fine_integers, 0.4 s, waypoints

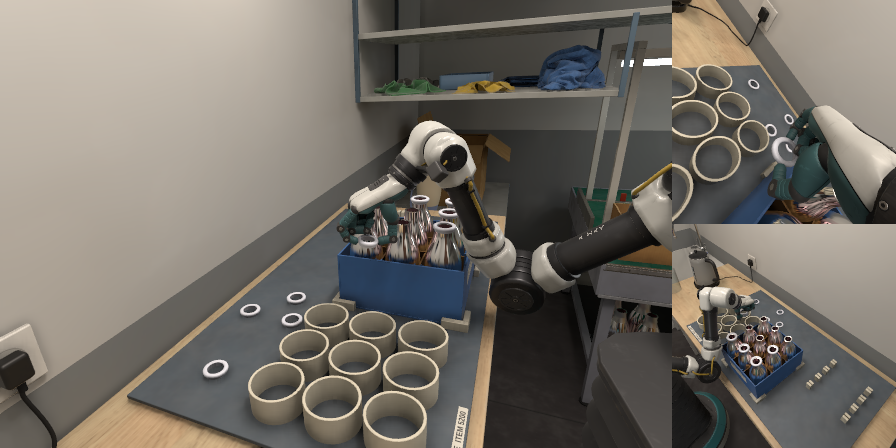R 506 -273 1093, 10 1 -99, 96 27 10, 21, tips 17 22 106, 17 72 107, 7 43 72, -10 41 64, -21 39 58. Base. Camera 408 422 1409, 20 -91 -36, -98 -20 -5
50566,-27301,109265,18532,24428,1092,2057,1687,2192,10641,1675,7164,10696,657,4336,7205,-1003,4055,6417,-2101,3921,5801,0,0,0

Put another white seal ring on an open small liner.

48036,-34956,113265,18506,24610,942,2042,1687,2214,10634,1658,7113,10686,660,4338,7139,-1015,4069,6349,-2127,3917,5709,-4,-12,-1
